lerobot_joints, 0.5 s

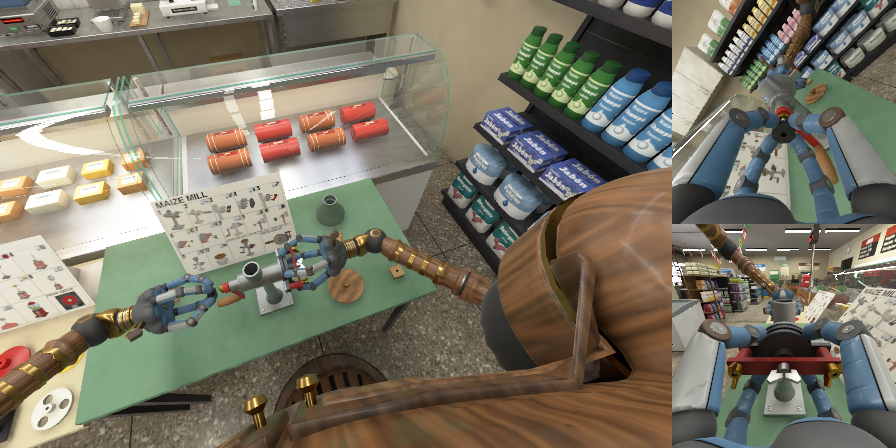R joints 90 38 -124 105 127 -55 36, 457 -2 189, 0 100 0, 70 0 -71, 77, tips 0 -47 179, 49 0 179, 0 50 179, -49 0 178. L joints 86 68 -130 97 -17 64 140, 456 233 191, 2 -100 -5, -100 -2 -6, 29, tips 0 22 178, 23 0 178, 0 -26 178, -26 0 178. Torso joints 467. Base. Camera 102 -23 900, 53 -19 -82, -34 -94 0
{"right_j1.pos": 90.5, "right_j2.pos": 38.5, "right_j3.pos": -123.7, "right_j4.pos": 105.0, "right_j5.pos": 126.9, "right_j6.pos": -55.0, "right_j7.pos": 35.8, "right_grip.pos": 39, "right_thumb_x.pos": 0.0, "right_thumb_y.pos": -47.2, "right_thumb_z.pos": 179.1, "right_index_x.pos": 49.1, "right_index_y.pos": -0.2, "right_index_z.pos": 179.1, "right_middle_x.pos": 0.2, "right_middle_y.pos": 49.5, "right_middle_z.pos": 178.9, "right_ring_x.pos": -48.7, "right_ring_y.pos": -0.3, "right_ring_z.pos": 178.4, "left_j1.pos": 86.1, "left_j2.pos": 68.1, "left_j3.pos": -130.3, "left_j4.pos": 96.8, "left_j5.pos": -16.9, "left_j6.pos": 63.6, "left_j7.pos": 140.4, "left_grip.pos": 15, "left_thumb_x.pos": 0.0, "left_thumb_y.pos": 22.4, "left_thumb_z.pos": 177.9, "left_index_x.pos": 22.6, "left_index_y.pos": -0.2, "left_index_z.pos": 178.0, "left_middle_x.pos": 0.0, "left_middle_y.pos": -26.1, "left_middle_z.pos": 177.8, "left_ring_x.pos": -25.8, "left_ring_y.pos": 0.0, "left_ring_z.pos": 177.8, "t1.pos": 467.0, "forward.pos": 0.0, "left.pos": 0.0, "turn_left.pos": 0.0}

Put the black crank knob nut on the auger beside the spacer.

{"right_j1.pos": 90.2, "right_j2.pos": 38.4, "right_j3.pos": -123.6, "right_j4.pos": 105.0, "right_j5.pos": 126.8, "right_j6.pos": -54.9, "right_j7.pos": 35.9, "right_grip.pos": 31, "right_thumb_x.pos": 0.0, "right_thumb_y.pos": -41.5, "right_thumb_z.pos": 177.1, "right_index_x.pos": 40.2, "right_index_y.pos": -0.2, "right_index_z.pos": 177.0, "right_middle_x.pos": 0.2, "right_middle_y.pos": 41.0, "right_middle_z.pos": 176.9, "right_ring_x.pos": -41.7, "right_ring_y.pos": -0.3, "right_ring_z.pos": 176.5, "left_j1.pos": 86.0, "left_j2.pos": 68.1, "left_j3.pos": -130.3, "left_j4.pos": 96.7, "left_j5.pos": -16.9, "left_j6.pos": 63.8, "left_j7.pos": 140.5, "left_grip.pos": 7, "left_thumb_x.pos": -1.0, "left_thumb_y.pos": 5.4, "left_thumb_z.pos": 167.9, "left_index_x.pos": -3.2, "left_index_y.pos": 0.6, "left_index_z.pos": 162.6, "left_middle_x.pos": -1.0, "left_middle_y.pos": 1.9, "left_middle_z.pos": 160.8, "left_ring_x.pos": 1.8, "left_ring_y.pos": -3.3, "left_ring_z.pos": 161.3, "t1.pos": 467.0, "forward.pos": 0.0, "left.pos": -0.1, "turn_left.pos": 0.0}
